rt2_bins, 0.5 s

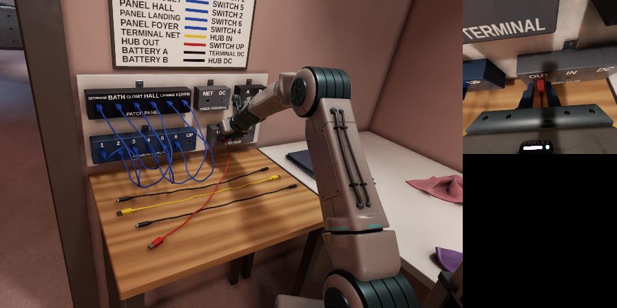R 360 -682 110, 40 -57 -72, -83 -56 -2, 24. Base. Camera 303 333 555, 2 -89 -45, -99 -7 11

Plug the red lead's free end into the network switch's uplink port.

0 115 163 148 126 129 140 200 128 128 128
